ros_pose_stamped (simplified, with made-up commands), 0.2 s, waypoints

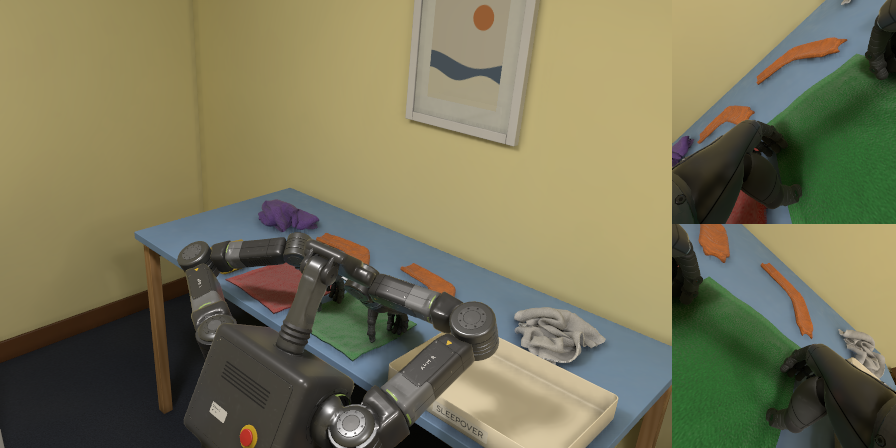R 524 46 800, 0 0 -100, 100 -1 0, 57, tips 15 11 124, 21 83 126, 4 83 125, -12 84 122, -27 85 109. L 525 248 800, 0 0 -100, -100 1 0, 57, tips 15 -11 124, 21 -83 126, 4 -83 125, -12 -84 122, -28 -86 109. Base. Camera -591 -853 1721, 66 64 -40, 71 -71 3
right_pose: {position: {x: 0.5239, y: 0.0464, z: 0.8002}, orientation: {x: -0.710, y: -0.704, z: -0.002, w: 0.000}}
right_gripper: {position: 0.0568}
right_thumb: {thumb_x: 0.0150, thumb_y: 0.0111, thumb_z: 0.1244}
right_index: {index_x: 0.0210, index_y: 0.0828, index_z: 0.1257}
right_middle: {middle_x: 0.0041, middle_y: 0.0829, middle_z: 0.1254}
right_ring: {ring_x: -0.0124, ring_y: 0.0835, ring_z: 0.1217}
right_little: {little_x: -0.0275, little_y: 0.0855, little_z: 0.1093}
left_pose: {position: {x: 0.5254, y: 0.2482, z: 0.8004}, orientation: {x: -0.704, y: 0.710, z: 0.001, w: 0.002}}
left_gripper: {position: 0.0573}
left_thumb: {thumb_x: 0.0149, thumb_y: -0.0108, thumb_z: 0.1245}
left_index: {index_x: 0.0210, index_y: -0.0830, index_z: 0.1256}
left_middle: {middle_x: 0.0041, middle_y: -0.0832, middle_z: 0.1254}
left_ring: {ring_x: -0.0124, ring_y: -0.0837, ring_z: 0.1216}
left_little: {little_x: -0.0277, little_y: -0.0857, little_z: 0.1090}
base: {forward: 0.0000, left: 0.0000, turn_left: 0.000}

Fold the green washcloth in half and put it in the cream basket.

right_pose: {position: {x: 0.5249, y: 0.0459, z: 0.7971}, orientation: {x: -0.710, y: -0.704, z: -0.002, w: 0.000}}
right_gripper: {position: 0.0567}
right_thumb: {thumb_x: 0.0153, thumb_y: 0.0111, thumb_z: 0.1244}
right_index: {index_x: 0.0210, index_y: 0.0830, index_z: 0.1257}
right_middle: {middle_x: 0.0041, middle_y: 0.0827, middle_z: 0.1254}
right_ring: {ring_x: -0.0124, ring_y: 0.0830, ring_z: 0.1217}
right_little: {little_x: -0.0280, little_y: 0.0856, little_z: 0.1094}
left_pose: {position: {x: 0.5251, y: 0.2480, z: 0.7968}, orientation: {x: -0.704, y: 0.710, z: 0.001, w: 0.002}}
left_gripper: {position: 0.0575}
left_thumb: {thumb_x: 0.0151, thumb_y: -0.0111, thumb_z: 0.1245}
left_index: {index_x: 0.0210, index_y: -0.0834, index_z: 0.1256}
left_middle: {middle_x: 0.0041, middle_y: -0.0830, middle_z: 0.1253}
left_ring: {ring_x: -0.0125, ring_y: -0.0832, ring_z: 0.1216}
base: {forward: 0.0000, left: -0.0001, turn_left: 0.000}
